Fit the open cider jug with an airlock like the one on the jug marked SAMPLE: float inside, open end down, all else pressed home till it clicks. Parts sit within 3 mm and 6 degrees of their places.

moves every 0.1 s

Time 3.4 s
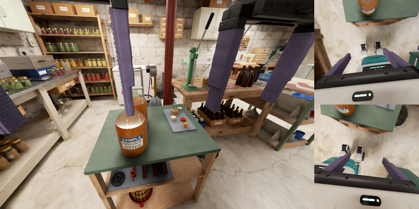C528 R543525296500600500597500525128e603483260 L474522280500600500597500525128e419475234 E485528

hold
B502500504
B509500515
B517500529
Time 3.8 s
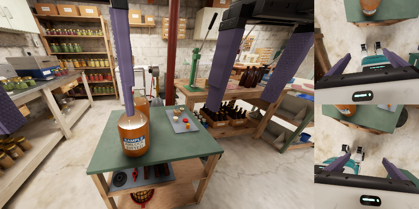C528 R543525296500600500597500525128e604483258 L474522281500600500597500525128e419475234 E485528

B525501542
B532502554
R498500501 L499500500 B538502563
B541502569
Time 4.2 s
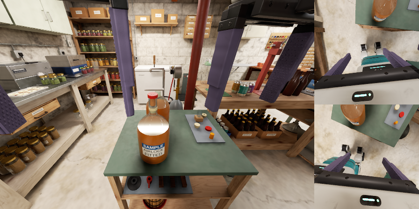C528 R542525297500600500597500525128e605483255 L474522280500600500597500525128e420475234 E485528

L499500500 B543503571
B543503572
B540503569
B536502563
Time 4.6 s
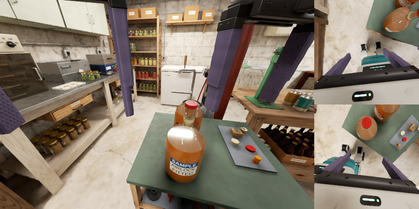C528 R542525297500600500597500525128e605483256 L474522280500600500597500525128e419475233 E485528

B532502554
B526501543
B518501530
L501500499 B509500516
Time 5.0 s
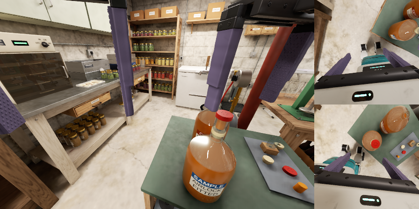C528 R543525296500600500597500525128e604483259 L474522280500600500597500525128e419475233 E485528

R502500498
hold
L501500500
hold
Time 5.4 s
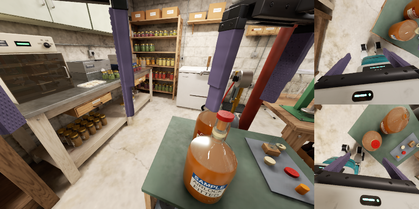C528 R543525296500600500597500525128e604483260 L474522280500600500597500525128e419475234 E485528

hold
hold
E498500
E482500
E453500
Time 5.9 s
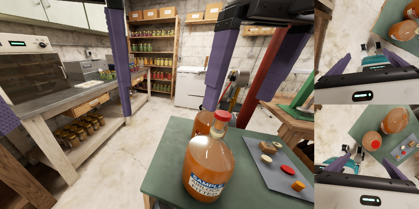C528 R540525298500600500596500528128e602483264 L472522279500600500596500529128e418475231 E483528

E419500
E392500
E379500
E382500
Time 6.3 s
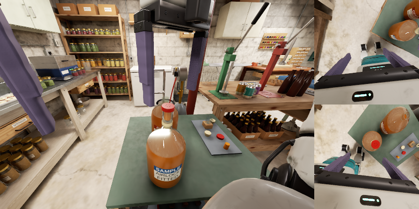C528 R505525308500600500574500568128e576483305 L452522261500600500573500568128e426475194 E457528

E403500
E437500
hold
hold
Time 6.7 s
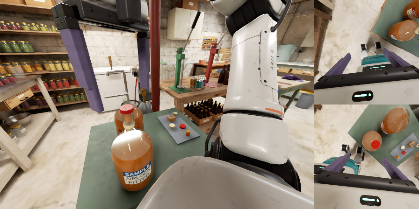C528 R483525306500600500552500585128e552483323 L445522247500600500552500586128e438475175 E441528

hold
hold
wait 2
R505501511500501500500
R510504524500503500500
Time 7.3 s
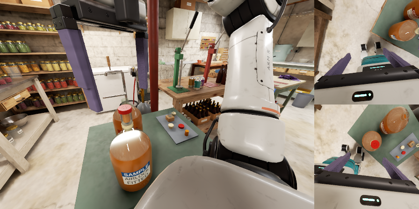C528 R483525308500600500552500585128e552484324 L445522246500600500551500586128e438475174 E441528

R515509537500505500500
R519513546501507501460
R521517550501509501460e525523513
R522520551501510500460e526517504
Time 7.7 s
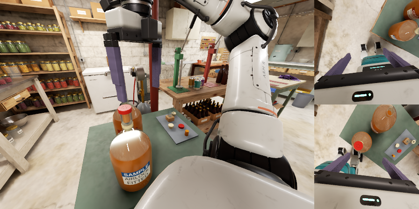C528 R491531326499600500561501579128e561493331 L445522246500600500551500586128e438475174 E441528

R521522552502510500500e525513499
R521524552502511501460e522515501
R521525551502511501460e519515502
R521525551502511500465e514518505
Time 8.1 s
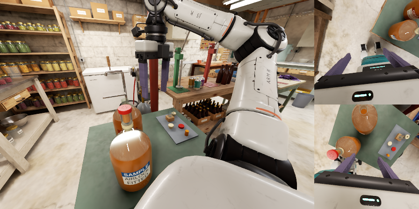C528 R500541349498600501573501569088e570501331 L445522246500600500551500586128e438475174 E441528

R521525551502512500500e511514503
R521525552502512500500e509512502
R522524552503512500500e507514505
R521525552503513500500e504516508
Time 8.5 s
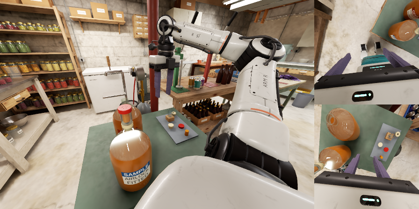C528 R510552371497600503584501555053e574507334 L445522246500600500551500586128e438475174 E441528

R521525551502513500500e501516509
R521525551502512500500e497514509
R521525552502512500500e494511509
R521525552503512500500e491509510
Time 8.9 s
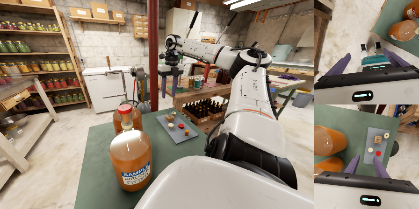C528 R519564393497600505592501538053e573514338 L445522246500600500551500586128e438475174 E441528

R521526552503512500500
R521527552503512500500
R520531549502512500500
R518536545503511500500
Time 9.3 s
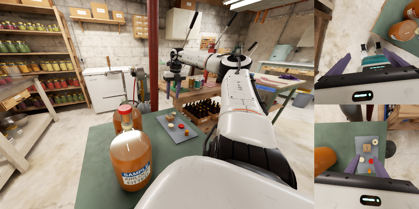C528 R529576415498600506598500521053e565517344 L445522246500600500551500586128e438475174 E441528

R515542540503510500500
R512547533503510500500
R508550525503510500500
R505550517502508501500
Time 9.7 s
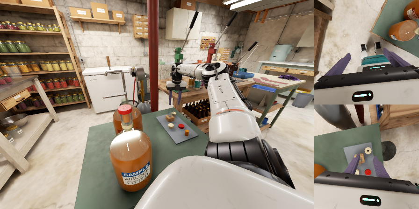C528 R535597428500600509600499506053e555525350 L445522246500600500551500586128e438475174 E441528

R502540510502506501500
R500528505
R499514502501501500500
hold
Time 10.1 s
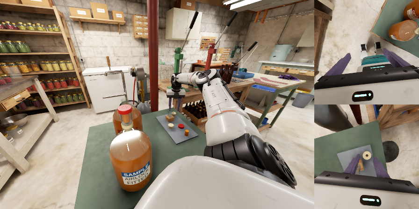C528 R536610430500600510600500501053e552530352 L445522246500600500551500586128e438475174 E441528

hold
hold
R501509502
R502516503
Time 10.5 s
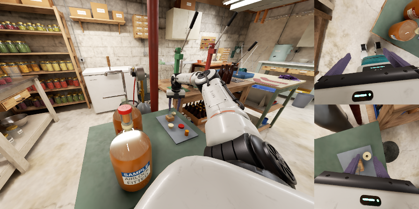C528 R536611431500599510600500501053e552531352 L445522246500600500551500586128e438475174 E441528

R501517502
R500512501
R500508501
R499505500500500500460
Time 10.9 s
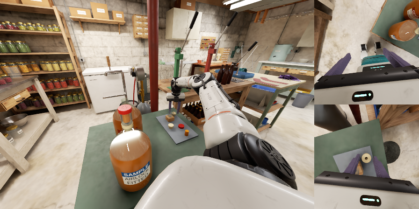C528 R536617432500599510600500501053e550533353 L445522246500600500551500586128e438475174 E441528

R499502500500500500460
R500501500501500501460
R500500500501500501460
R500500500500500500490
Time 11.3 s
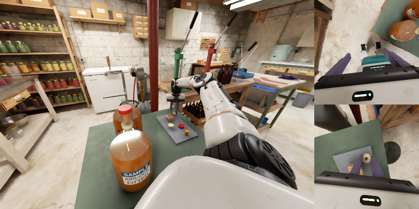C528 R536618431499599511600501501032e551533353 L445522246500600500551500586128e438475174 E441528

R500501500499500499490
R500501500500500500490
R500501500500500500490
R500501500500500500490
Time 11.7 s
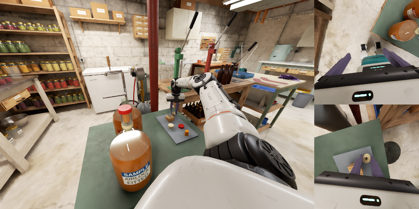C528 R536618432500599511600500501031e550534353 L445522246500600500551500586128e438475174 E441528

hold
hold
hold
hold
R500487500
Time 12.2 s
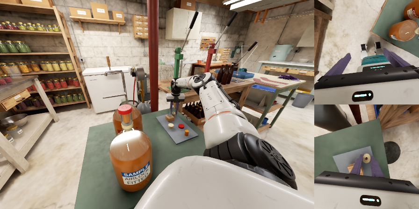C528 R536618432500599511600500501030e551533353 L445522246500600500551500586128e438475174 E441528

R500472500
R497459497
R494451494
R488450490
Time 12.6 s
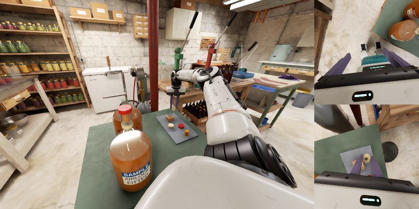C528 R534601430500599511600500501030e554526351 L445522246500600500551500586128e438475174 E441528

R482453485e506480493
R475458479
R470462475
R468466473
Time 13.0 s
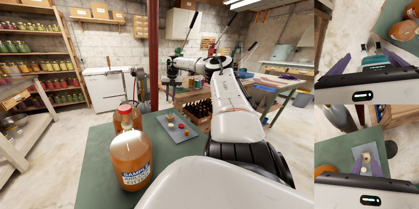C528 R524582422500599511600500501030e557517347 L445522246500600500551500586128e438475174 E441528

R467469473
R465469473
R465469472
R465469471
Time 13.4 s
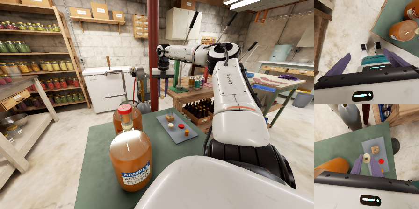C528 R509568410500599511600500500030e554508343 L445522246500600500551500586128e438475174 E441528

R465469472
R464470472
R464473471
R463475470
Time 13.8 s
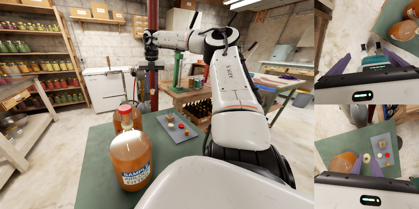C528 R493555398500599511600500500030e547499339 L445522246500600500551500586128e438475174 E441528

R462477469
R460481469
R459486468
R459492468e477496497
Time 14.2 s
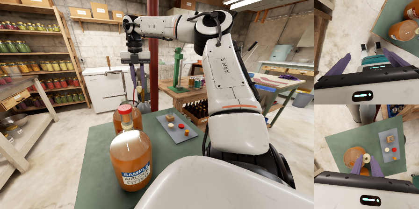C528 R475547384500599511600500501030e536492335 L445522246500600500551500586128e438475174 E441528

R461497469e480502501
R468502475e483504503
R477504481e488505503
R488503490e494504502
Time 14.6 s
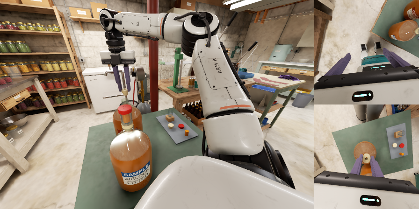C528 R461547373500599511600500500030e529493335 L445522246500600500551500586128e438475174 E441528

R496501497e498501501
hold
hold
R500500500
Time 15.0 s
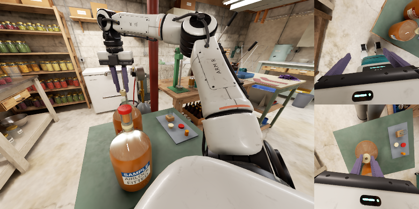C528 R460547372500599511600500501030e528493335 L445522246500600500551500586128e438475174 E441528

hold
R501503500
R502508500
R502512500
R501513500
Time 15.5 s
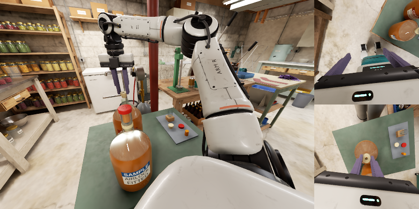C528 R461550372500599511600500501030e529494336 L445522246500600500551500586128e438475174 E441528

R500513500500501500500
R500512500500501500490
R500512500500500500490
R500512500500500500490
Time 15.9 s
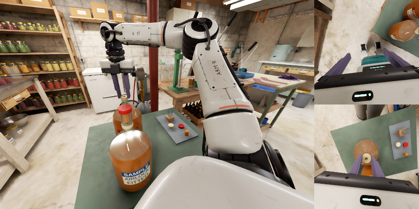C528 R461555372500599511600500500034e530495337 L445522246500600500551500586128e438475174 E441528

R500512500500500500490
R500514500
R500516500
hold
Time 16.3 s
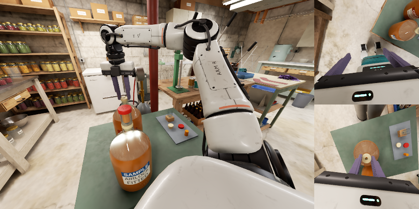C528 R460557372499599512600501500036e531496338 L445522246500600500551500586128e438475175 E441528

hold
R500506500
R500499500
R500497500
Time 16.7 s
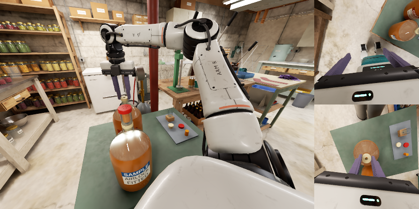C528 R461556371500599511600500500036e531495337 L445522246500600500551500586128e438475174 E441528

R500497499499500500500
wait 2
R500498500500500500516
R500499500
hold
R500500500
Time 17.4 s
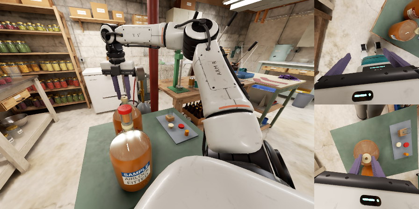C528 R461556372500599511600500500045e531496338 L445522246500600500551500586128e438475174 E441528

hold
hold
hold
hold
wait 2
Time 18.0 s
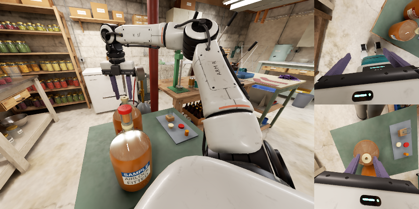C528 R461556372500599511600500500052e531496338 L445522246500600500551500586128e438475174 E441528

R501486500
R504474502
R514471509499500500500
R525479518
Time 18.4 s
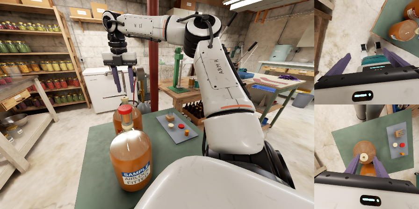C528 R465546374500600510600500500052e531494336 L445522246500600500551500586128e438475174 E441528

R536497526499500500500
R543516530498500500500
R545528531
R545532531498500499500
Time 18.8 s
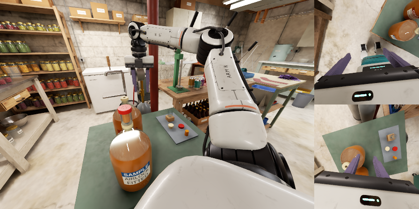C528 R484554387499600507600501501052e544500340 L445522246500600500551500586128e438475174 E441528

R545534531498500499500e528528513
R544535531498500499500
R544536530498500499500
R543535530499500500500
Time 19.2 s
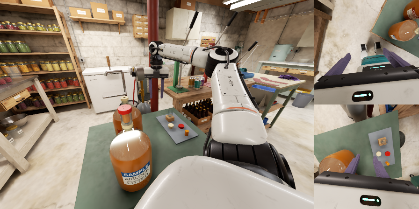C528 R503569400500600503600500501052e555512345 L445522246500600500551500586128e438475174 E441528

R543535531499500500500
R543536530498499499500
R540538528
R536538525499500499500
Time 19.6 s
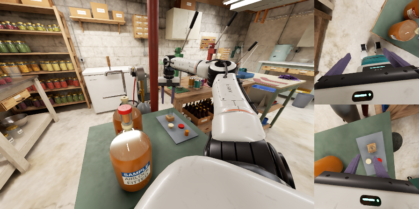C528 R521586413500600500600500502052e560521348 L445522246500600500551500586128e438475174 E441528

R525533518
R513526510
R504514504
hold
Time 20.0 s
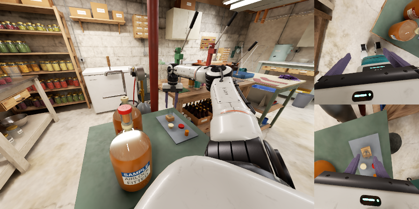C528 R527595417500600500600500502052e559526349 L445522246500600500551500586128e438475174 E441528

hold
hold
R500500500
R500506500
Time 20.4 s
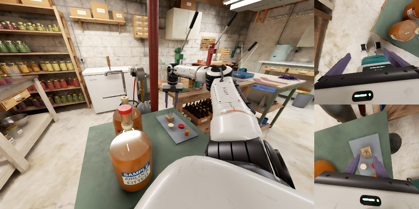C528 R527595417500600500600500502052e559526349 L445522246500600500551500586128e438475174 E441528

R499515499
R499521499
R500523500
R500521500
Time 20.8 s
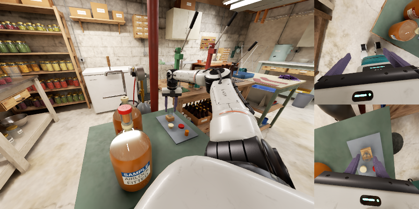C528 R527604417500600500600500501052e560528349 L445522246500600500551500586128e438475174 E441528

R500516500
R500510500
R500505501
R500502500
